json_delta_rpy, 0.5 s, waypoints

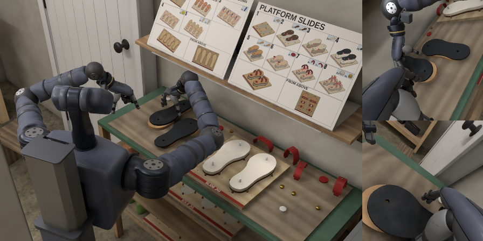R 656 -28 851, 0 0 -100, 44 90 0, 94, tips 15 -7 124, 23 101 125, 6 101 125, -10 40 66, -21 39 59. L 492 110 921, 0 0 -100, -64 77 0, 63, tips 15 6 124, 15 -100 125, 6 -43 74, -10 -41 66, -22 -39 60. Base. Camera -837 -717 1991, 74 32 -59, 39 -92 -1

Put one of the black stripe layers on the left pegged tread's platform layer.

{"right": {"position": {"x": -0.6, "y": 3.6, "z": -5.4}, "rotation": {"roll": 0.5, "pitch": 0.1, "yaw": 0.5}, "thumb": {"thumb_x": 0.0, "thumb_y": -0.1, "thumb_z": 0.2}, "index": {"index_x": -0.1, "index_y": 0.0, "index_z": 0.0}, "middle": {"middle_x": 0.0, "middle_y": 0.2, "middle_z": 0.0}, "ring": {"ring_x": -0.1, "ring_y": 0.0, "ring_z": -0.2}, "little": {"little_x": -0.3, "little_y": 0.7, "little_z": -0.7}}, "left": {"position": {"x": 0.0, "y": 0.2, "z": 0.0}, "thumb": {"thumb_x": 0.1, "thumb_y": 0.0, "thumb_z": 0.0}, "index": {"index_x": 0.0, "index_y": 0.0, "index_z": 0.1}, "middle": {"middle_x": 0.5, "middle_y": -0.4, "middle_z": -0.6}, "ring": {"ring_x": 0.0, "ring_y": 0.0, "ring_z": -0.3}, "little": {"little_x": 0.5, "little_y": 0.0, "little_z": -0.4}}, "base": {"forward": 0.1, "left": 0.0, "turn_left": 0.0}}
